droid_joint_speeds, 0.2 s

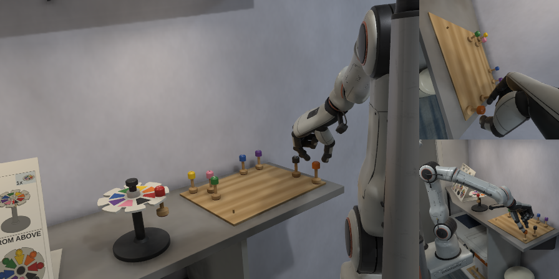R joints 47 -15 126 31 47 -119, 456 -284 100, 18 -41 -89, 91 41 -1, 18, tips 21 38 176, 21 95 178, 9 61 106, -14 57 94, -31 56 84. Torso joints 375. Base. Camera -257 548 469, 82 -51 -26, -55 -83 -10

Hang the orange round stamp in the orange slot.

[0.00, 0.07, 0.09, 0.17, -0.13, -0.14, 0.86, 0.000, 0.000, 0.000, 0.000, 0.000, 0.000, 0.000, 0.000, 0.000, 0.000, 0.000, 0.000, 0.000, 0.000, 0.000, 0.000, 0.000, 0.000, 0.00]
